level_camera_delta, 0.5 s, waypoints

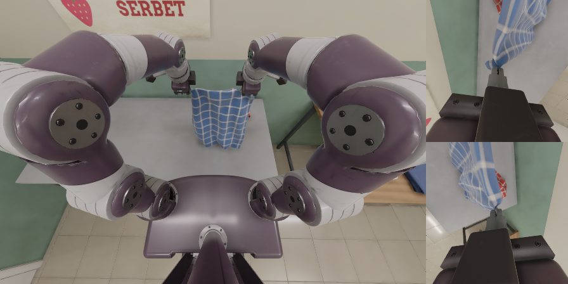R 124 399 437, 1 90 43, 3 -43 90, 3. L -102 399 442, 1 91 42, -3 42 -91, 2. Base. Head 0 62. Camera 1617, 0 88 47, 100 0 0

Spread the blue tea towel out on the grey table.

R500451500500500500498 L500451500500500500498 B500500500
